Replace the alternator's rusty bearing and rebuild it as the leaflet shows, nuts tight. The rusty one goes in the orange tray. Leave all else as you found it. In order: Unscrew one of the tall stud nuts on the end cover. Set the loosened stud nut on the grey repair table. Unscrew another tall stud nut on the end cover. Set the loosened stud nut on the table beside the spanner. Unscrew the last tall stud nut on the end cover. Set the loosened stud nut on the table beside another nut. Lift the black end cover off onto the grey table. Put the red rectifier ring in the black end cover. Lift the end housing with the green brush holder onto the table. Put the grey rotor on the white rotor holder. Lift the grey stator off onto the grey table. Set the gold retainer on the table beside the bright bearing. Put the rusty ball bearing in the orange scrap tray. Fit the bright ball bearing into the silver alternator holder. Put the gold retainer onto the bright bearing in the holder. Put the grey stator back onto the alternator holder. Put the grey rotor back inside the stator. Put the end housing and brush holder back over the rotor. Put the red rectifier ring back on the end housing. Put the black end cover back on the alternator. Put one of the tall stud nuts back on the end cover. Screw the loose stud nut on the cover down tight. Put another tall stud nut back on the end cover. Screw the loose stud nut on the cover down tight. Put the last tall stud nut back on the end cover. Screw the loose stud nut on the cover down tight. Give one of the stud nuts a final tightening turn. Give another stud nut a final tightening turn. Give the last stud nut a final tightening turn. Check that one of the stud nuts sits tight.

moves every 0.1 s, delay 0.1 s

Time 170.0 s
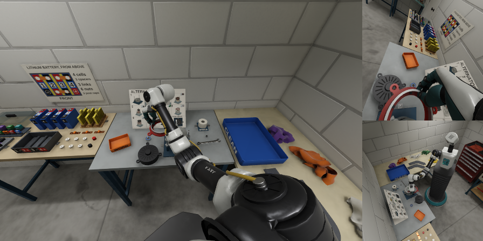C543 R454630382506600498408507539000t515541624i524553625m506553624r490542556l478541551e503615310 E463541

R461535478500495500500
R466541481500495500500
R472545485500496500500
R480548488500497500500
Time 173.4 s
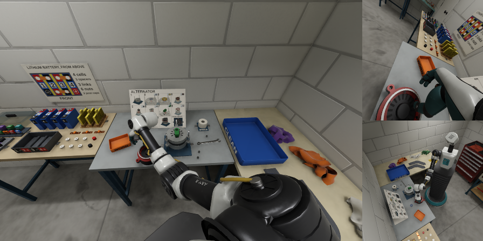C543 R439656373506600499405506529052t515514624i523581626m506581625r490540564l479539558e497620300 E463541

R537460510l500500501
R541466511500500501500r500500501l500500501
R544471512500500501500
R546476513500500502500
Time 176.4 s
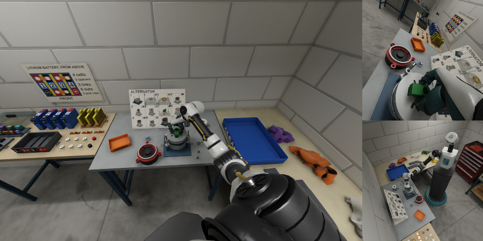C543 R492653389500600500404500529033t515523624i524571625m505571625r490540563l479539557e546619313 E463541

hold
Rr500500497l500500498
Rr500500497l500500498
hold
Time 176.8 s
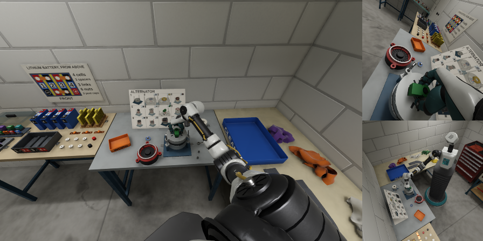C543 R492653389500600500404500529033t515523624i525571626m506571625r490540560l479539554e546619313 E463541

Ri496481494r500501497l500501498
R499492498
R499482498
R499470499r500501499l500501499
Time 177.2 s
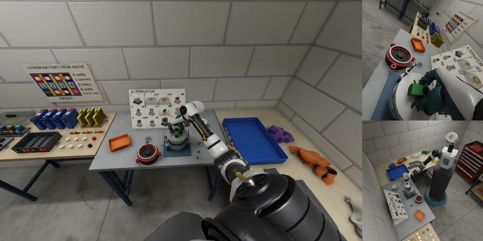C543 R492651389501600500404501529033t515523624i524571626m506571625r490541557l478540552e546619313 E463541

R500462499
R500458498
R500459498r500501499l500501499
R504460500500498500500
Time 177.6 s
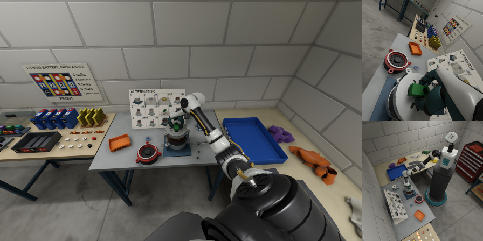C543 R492636389500600500404500529033t515523624i524571626m506571625r490542556l478541551e548615317 E463541

R510463502500496500500
R524469506500492500500
R540479508500488500500
R552490507500484500500
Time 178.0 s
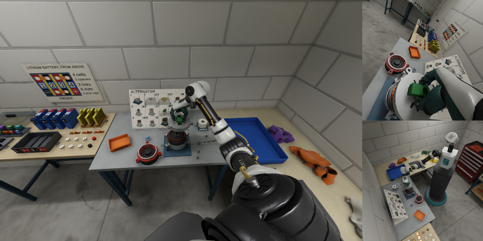C543 R501625392501600500402501519033t516522624i524571626m506570625r490542556l478542551e555606322 E463541

R555499502500482500500
R552507495500480500500
R547513488500480500500
R542518483500480500500
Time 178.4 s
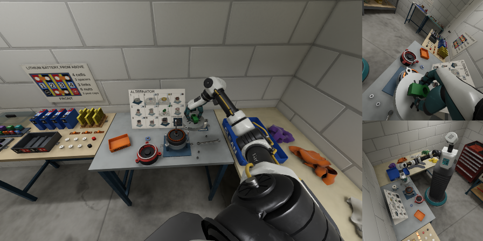C543 R522628391500600501400500492033t516522624i524571626m506570625r490542556l478542551e568597321 E463541

R538522479500480500500
R534526475500480500500
R530530473500480500500
R526535473500480500500
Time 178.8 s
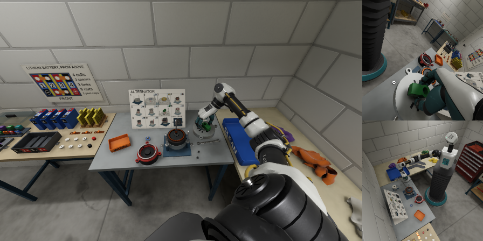C543 R536640382500600501406500465033t516522624i524571626m506570625r490542556l478542551e577594317 E463541

R522539474500481499500
R517543477499482499500
R512545481499484500500
R506539488500488500500
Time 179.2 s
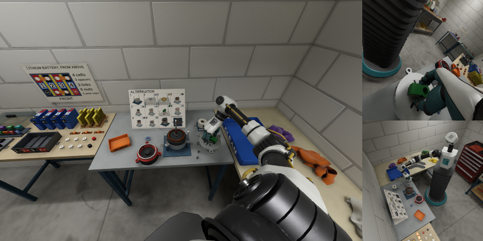C543 R544658374500600500418500443033t516522624i524571626m506570625r490542556l478542551e576601314 E463541

R502529493500492499500
R500515497
R500505498
hold
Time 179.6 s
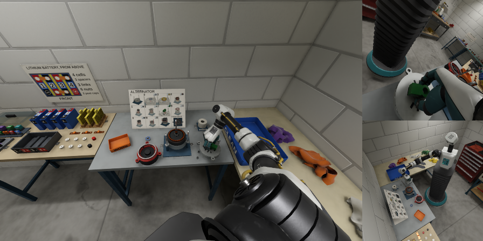C543 R545668372500600500422500437033t516522624i524571626m506570625r490542556l478542551e571606313 E463541

hold
R499496498
B503502495
B512507483
B523514467
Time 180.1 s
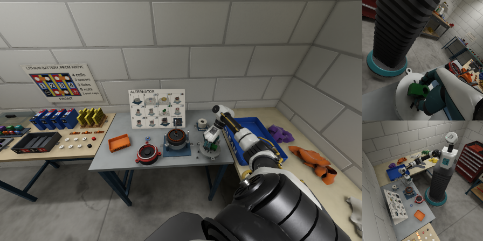C543 R544668372500600500422500437033t516522624i524571626m506570625r490542556l478542551e570606313 E463541

B533519453
B539522446
Rt502534487m500484494r499501500 B541523443
B538522446
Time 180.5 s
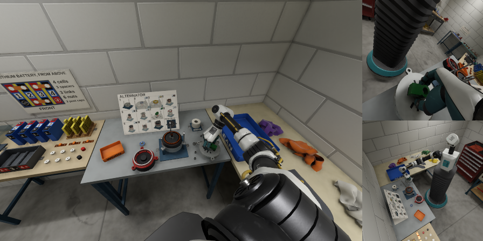C543 R544667373500600500422500437033t516522624i524571626m506570625r490542556l478542551e570606313 E463541

B532518454
B522513468
B510506484
hold
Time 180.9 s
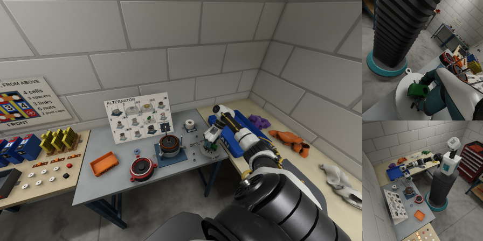C543 R546668372500600500422500437033t515523624i524571626m506571625r490543556l478542551e574605312 E463541

hold
hold
hold
hold
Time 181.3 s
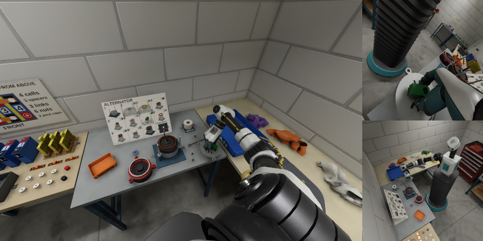C543 R544668372500600500422500437033t515522624i524571626m506571625r490543556l478542551e570606314 E463541

hold
hold
hold
R501503498
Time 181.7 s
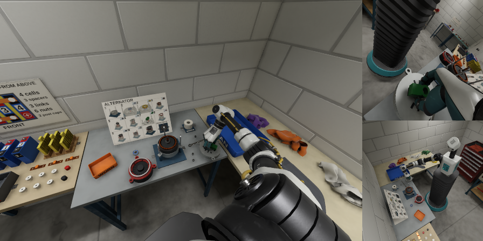C543 R545668372500600500422500437033t515522624i524571626m506571625r490543556l478542551e571606313 E463541

R500510498
R500516498
R499516499
R499514498
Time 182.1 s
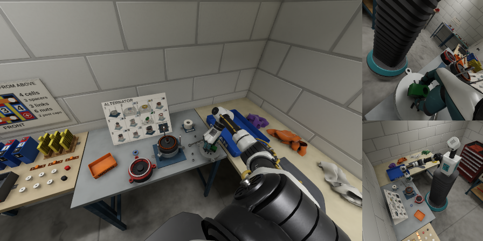C543 R545673372500600500422500437033t515522624i524571626m506571625r490543556l478542551e567608314 E463541

R499509498
R500503498
hold
hold
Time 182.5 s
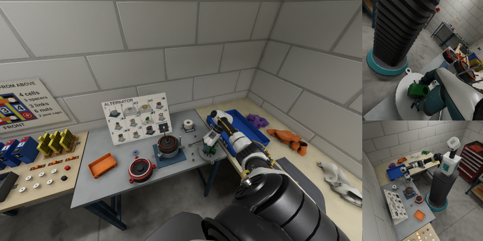C543 R545677372500600500422500437033t515522624i524571625m506571625r490543556l478542551e565610314 E463541

R500500498t502518496i499490498m500492498
Rt501500500i500500501m500499500
Rt500498500i500502500m500502500
Rt500497500i500504500m500504500
Rt500492500i500510500m500510500r500499502l500499501
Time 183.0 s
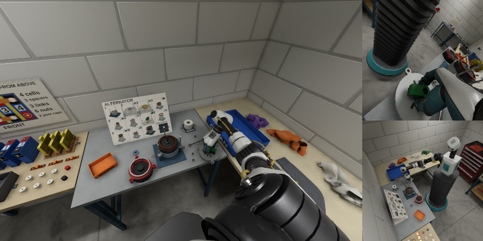C543 R545677372500600500422500437037t515520624i524572626m506572625r490543556l478542551e565610314 E463541

Rt500492500i499511500m500510500r501497503l501497503
Rt500496500i499510500m500509500r500498506l500499504
Ri499507499m500506500r500499504l501499503
R498496499l501499506
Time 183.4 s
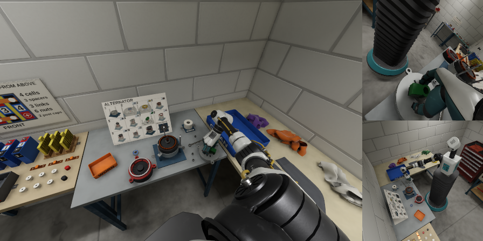C543 R545677372500600500422500437054t515513624i523582626m506582625r490540560l478540554e565609314 E463541

R499490499t500501500i500499500m500499500r500500505
R500481499t501511499i500495500m500495499r500500503l500500503
R500474498t502523496i500488500m500488498r500501500l500501499
R499473498t500504500i500497500m500498500r500500501l500500501
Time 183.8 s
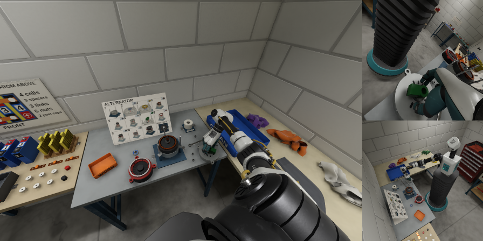C543 R545673372500600500422500437046t515519624i523581625m506581625r490540565l479539559e569607313 E463541

R500478498t499491501i501501500m500501501
R499486498
R499493498r500500501
hold
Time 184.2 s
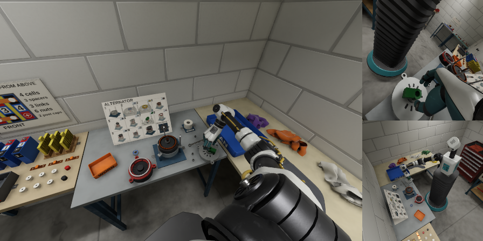C543 R545666372500600500422500437048t515516624i524579625m506579625r490540566l478539560e573605313 E463541

hold
hold
Rt501496500i499504501m500496498
Rt500489501i496512502m499482489
Rt500480501i495517501m499470471
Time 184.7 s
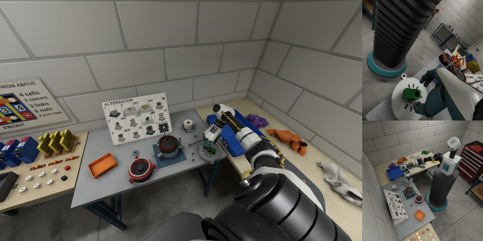C543 R545666372500600500422500437053t515511625i523585626m506572622r490540566l478539560e573605313 E463541

Rt500479499i494520498m500471458
Rt501484498i495514497m501485465
Rm501495480
Rt500496499i498502499m500499492
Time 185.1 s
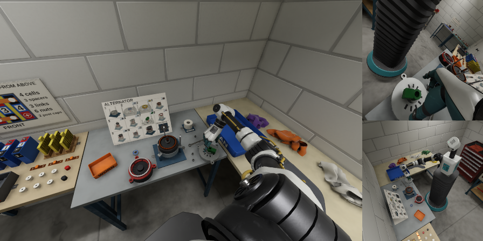C543 R545666372500600500422500437070t515489623i516605624m506545578r490540566l478539560e573605313 E463541

Rm500499496
hold
hold
hold
R492493495t500507502i500493501
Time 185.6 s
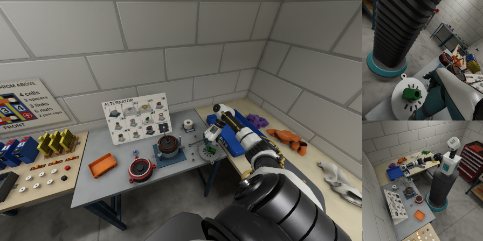C543 R545666372500600500422500437071t515488623i515603625m506544574r490540566l478539560e573605313 E463541

R483487491t500512502i500488501
R472480486t500514501i500489500
R463475483t500511498
R457471483t500509494i500493489
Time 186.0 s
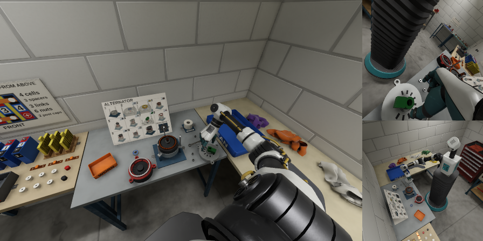C543 R535659368501600500422501437049t515502624i515590626m506544574r490540566l478539560e576604311 E463541

R454470486t500510487i501489482
R451471490500500501500t501510484i501490484
R451472494t501511488i501491492
R455474498504500504500t501512493i501490498
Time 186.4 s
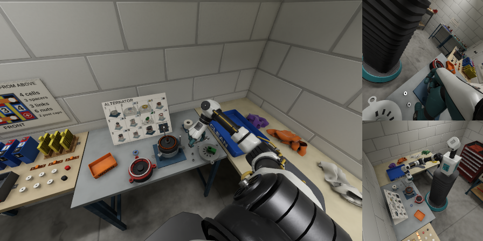C543 R516648364500600500422500437029t516516609i516577608m506544574r490540566l478539560e570608313 E463541

R461478500508501506500t501510498i501495500
R470483500511502509500t500503499i500495499
R477487500514503511500i500496500
R482490501515503512500t500499500
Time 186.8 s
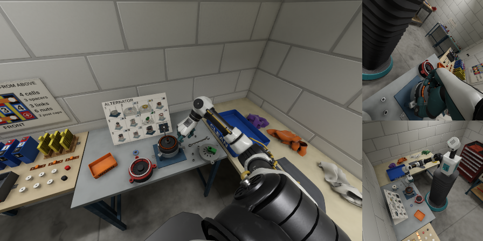C543 R503641364489598515421501439018t517523606i517569608m506544574r490540566l478539560e570609312 E463541

R484492501516503512500t500502500
R484493502516503512500t500504500
R484494502516502512500t500501499i500497499l500500499
R485495502515502512500t500506498i501493497m500500498r500500498l500501498
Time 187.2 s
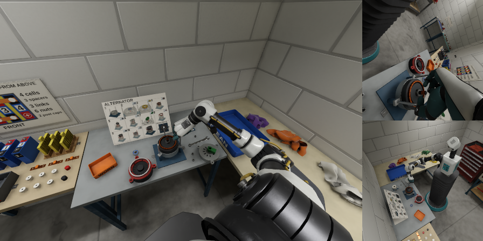C543 R496638366475590536418500442014t517526606i517566608m506543574r490540566l478539560e579605308 E463541

R485496503516502511500t500502500i500498499m501500500r500500499l501500500
R485496504516503511500t501506499i501495498m500500498r500500498l501500498
R485497504516503511500t500499501i499504501m500500502r500500501l500500501
R485498504516503511500t500498501l500500501
